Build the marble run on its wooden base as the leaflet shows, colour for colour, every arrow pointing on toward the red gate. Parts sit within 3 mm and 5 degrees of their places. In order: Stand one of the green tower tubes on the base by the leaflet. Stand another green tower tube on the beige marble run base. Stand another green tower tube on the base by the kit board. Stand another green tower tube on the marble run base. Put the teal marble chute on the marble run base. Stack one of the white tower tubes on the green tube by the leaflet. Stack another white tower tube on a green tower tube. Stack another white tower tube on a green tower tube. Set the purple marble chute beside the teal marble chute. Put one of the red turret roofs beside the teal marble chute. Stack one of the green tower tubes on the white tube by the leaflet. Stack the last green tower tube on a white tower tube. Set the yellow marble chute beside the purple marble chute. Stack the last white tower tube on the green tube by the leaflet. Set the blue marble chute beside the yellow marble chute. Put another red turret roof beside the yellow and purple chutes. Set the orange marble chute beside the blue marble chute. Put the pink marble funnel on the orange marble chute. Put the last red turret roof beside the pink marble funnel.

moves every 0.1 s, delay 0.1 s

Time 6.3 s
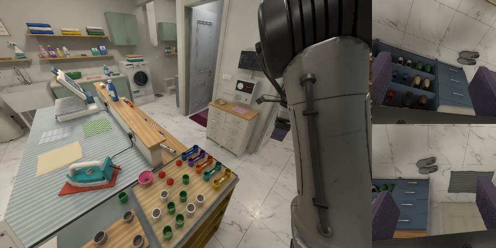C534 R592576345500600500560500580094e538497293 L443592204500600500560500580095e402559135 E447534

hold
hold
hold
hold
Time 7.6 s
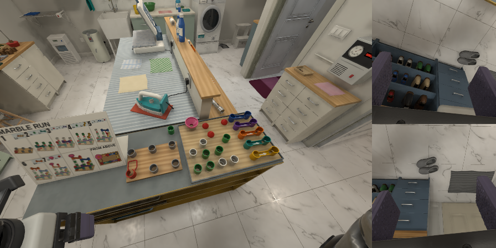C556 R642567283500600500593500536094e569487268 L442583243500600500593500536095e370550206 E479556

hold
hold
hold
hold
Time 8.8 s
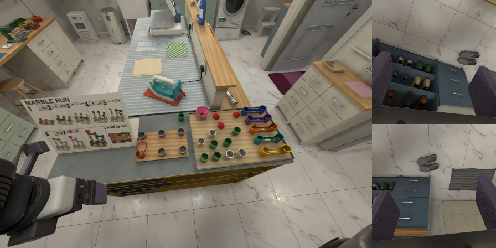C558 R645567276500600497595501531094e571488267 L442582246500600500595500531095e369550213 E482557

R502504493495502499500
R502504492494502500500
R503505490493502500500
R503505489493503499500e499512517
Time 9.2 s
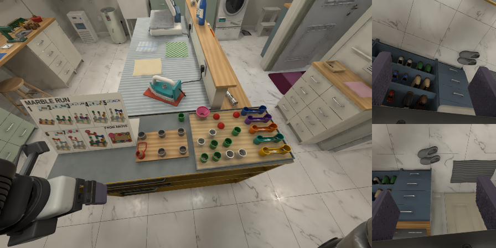C558 R646569273500599489596503528094e572491271 L442582246500600500595500531095e369550213 E482557

R503505488492503499500
R503505487491503499500
R504504486490504499500
R504503484489505499500
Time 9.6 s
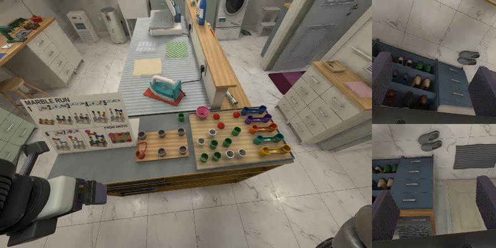C558 R648571267501597476597504522094e572496279 L442582246500600500595500531095e369550213 E482557

R503503483489505498500e500519522
R503502482488505498500
R503501481487505498500
R503499481486506498500
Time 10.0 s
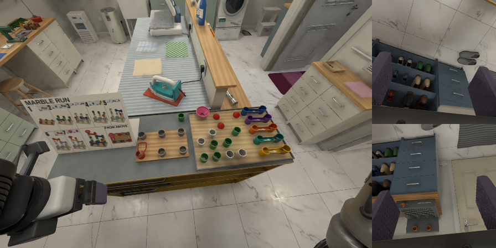C558 R649572260501592460599505514094e572505288 L442582246500600500595500531095e369550213 E482557

R502497480486507497500e501527522
R502495479485507496500e502530523
R501493479485507496500e503531522
R500491479484507497500e504531520
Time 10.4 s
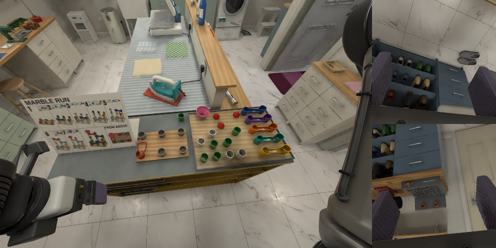C558 R650570251500581441600502503094e573517297 L442582246500600500595500532095e369550213 E482557

R500489479483508496500e505533519
R499487480483508495500e505536518
R497484481483509494500e505537517
R495481482482509494500e506539516
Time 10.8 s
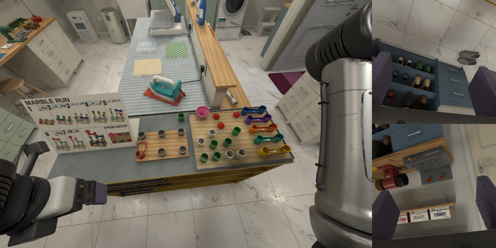C558 R650565242497564423599494491094e575532305 L442582246500600500595500532095e369549213 E482557

R494479484482509494500e508541514
R493478486481510493500e509543512
R491475489480510492500e509545510
R489473492480510491500e510543507
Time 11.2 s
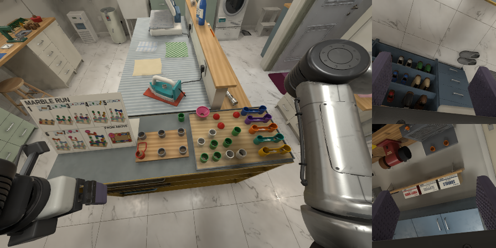C558 R647556235490541409596480481094e578550311 L442582246500600500595500531095e369550213 E482557

R487473495480510490500e510545505
R485472498480510490500e512545502
R482472502480510489500e513547499
R480472506480510488500e515546496
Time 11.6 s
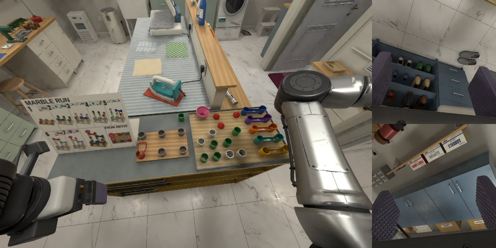C558 R641543233480515403588459476094e583569312 L442582246500600500595500532095e369549213 E482557

R478472510479510487500e516546493
R476474515479511487500e518545490
R475477519479510486500e518545487
R473480522479510485500e519544484
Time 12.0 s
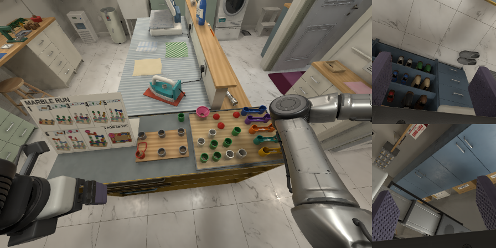C558 R631531239466491407573435480094e590589308 L442582246500600500595500531095e369550213 E482557

R471483526479509484500e520542481
R469487529478509483500e520540479
R468492532478509482500e521538476
R467498534479508482500e522536473
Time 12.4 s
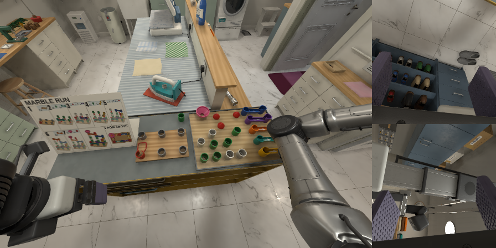C558 R618525250449473418552415496094e598607299 L442582246500600500595500532095e369549213 E482557

R467503536479507482500e522533471
R467509537478507481500e523530469
R467516537478506479500e524527467
R467522536479505479500e524524466
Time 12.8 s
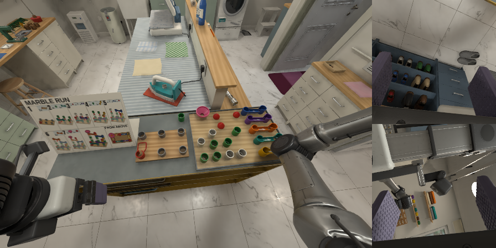C558 R603527266433466434526406521094e608621286 L442582246500600500595500531095e369550213 E482557

R468528535479504479500e524520464
R469533533479504479500e524517463
R470538530478503478500e525513463
R470542528478502478500e527508463
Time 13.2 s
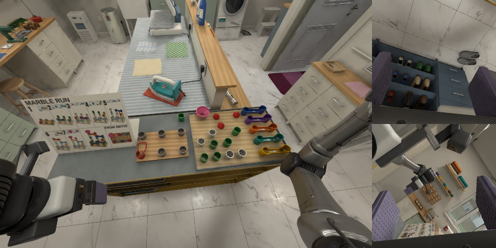C558 R589541281419472448498414550094e618629270 L442582246500600500595500531095e369550213 E482557

R466543527477503479500e531500463
R457540530477506480500e537487467
R449531534480511484500e540472477
R450521536486515489500e537463488
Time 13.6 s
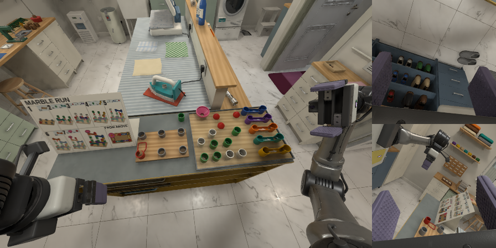C558 R572558294410482461479439577094e633623257 L442582246500600500595500531095e369550213 E482557

R455516534493518493500e530461496
R462514531498520494500e525461499
R468515530501521494500e521461501
R475518529502521494500e519459501
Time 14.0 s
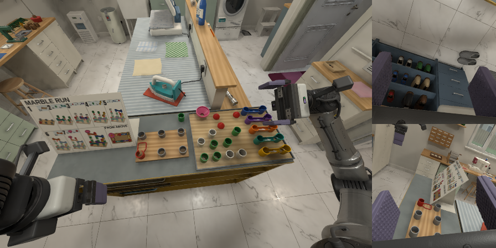C558 R553566307401490488494449586094e644607257 L442582246500600500595500531095e369550213 E482557

R481521528504521493500e517459500
R487522526506521493500e514460500
R492521525506521493500e511461501
R498520524506520494500e509466500
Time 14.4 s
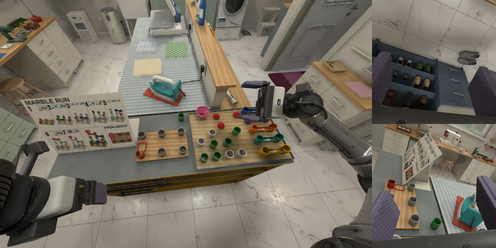C558 R545576319401500517514444581094e650591257 L442582246500600500595500531095e369550213 E482557

R503516522506520496500e506471500
R506513521504521498500e505474500
R509511520502522500500
R511509519500522502500
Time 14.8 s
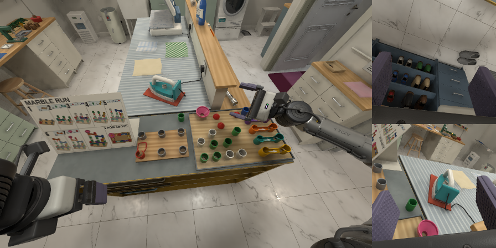C558 R547583328411503546535437570094e652580257 L442582246500600500595500531095e369550213 E482557

R511509518496521503500e499499502
R510510517492520503500e498504504
R508514513489518503500e496509505
R505517509488516502500e495513506
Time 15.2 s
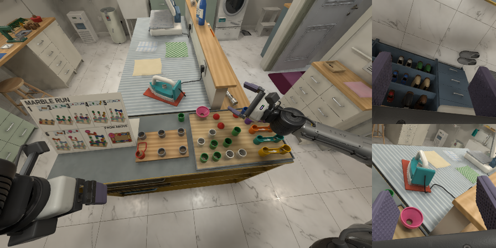C558 R551588336430504571557445560094e651582258 L442582246500600500595500532095e369549213 E482557

R502521505486513500500
R499522502485510498500
R497523498485508497500
R494525494484506496500
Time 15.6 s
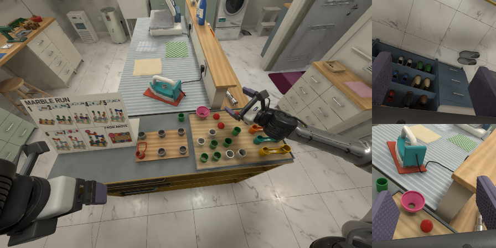C558 R552597338444521580568457559094e649586262 L442582246500600500595500531095e369550213 E482557

R492526490483504494500
R492526487484501492500
R492525484484499492500
R491524481484498491500
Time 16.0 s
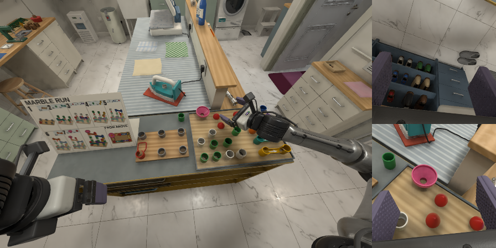C558 R548608333451545574567465566094e646590266 L442582246500600500595500531095e369550213 E482557

R490522479484496491500
R491521477485494491500
R492519476486493491500
R493516475486493490500
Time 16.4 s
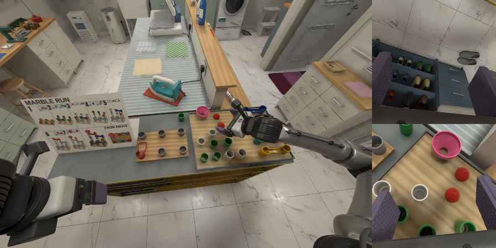C558 R545618323454567558558473577094e642593270 L442582246500600500595500531095e369550213 E482557

R493514475487492491500
R494513476488491492500
R495511476489491492500
R496508477490491492500
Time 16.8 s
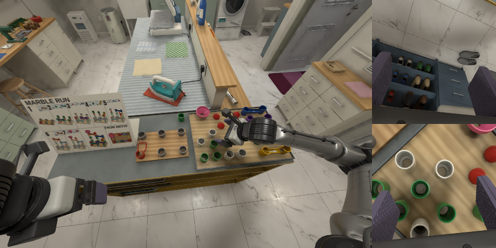C558 R542624313458582538544482588094e639595273 L442582246500600500595500531095e369550213 E482557

R497507479491491493500
R498506480491491494500
R499505481492492494500
R500503483493493494500
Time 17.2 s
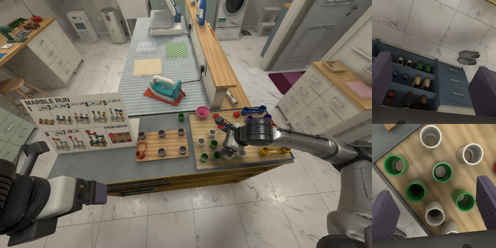C558 R541627303463591521530490595094e637596276 L442582246500600500595500531095e369550213 E482557

R500502485494493495500
R500502487495494496500
R500502489496494497500
R500501491496495497500
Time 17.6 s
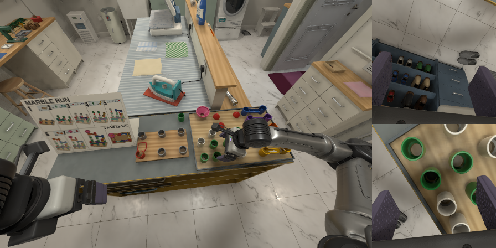C558 R541628297468594510520496598094e635597278 L442582246500600500595500531095e369550213 E482557

R501500493497497498500
R501500496498498498500e499496503
R500500497
R500500499
